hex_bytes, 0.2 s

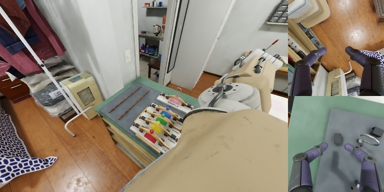R 589 579 393, 40 90 -19, -44 1 -90, 36, tips 0 -27 146, 0 27 146. L -436 422 -30, 0 100 -1, -91 0 -42, 41, tips 0 29 146, 0 -29 146. Base. Head -48 43. Camera 649, 0 68 73, 100 0 0

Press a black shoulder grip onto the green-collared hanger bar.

80282D8A77E780E7F4B58800800800800800800800800800800800800AC3800800800800800800800800800800800
